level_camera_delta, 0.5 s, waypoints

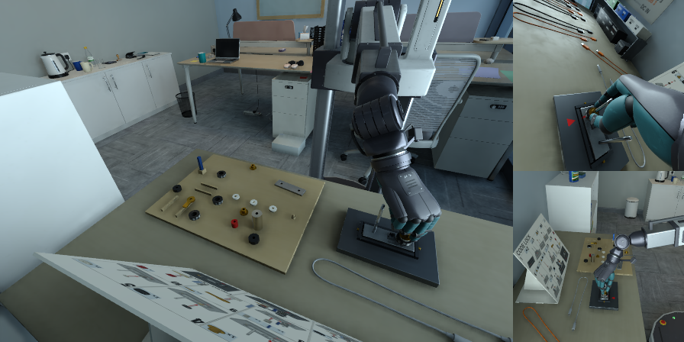R 279 384 305, 9 100 2, 30 -1 -95, 0, tips 14 37 122, 16 65 122, 7 33 72, -8 29 66, -17 31 57. Base. Camera 443, -3 59 81, 100 6 0

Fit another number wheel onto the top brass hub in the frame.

R500500500500500500508t501493500i500504501m500501507r500501507l500501511 B500500500
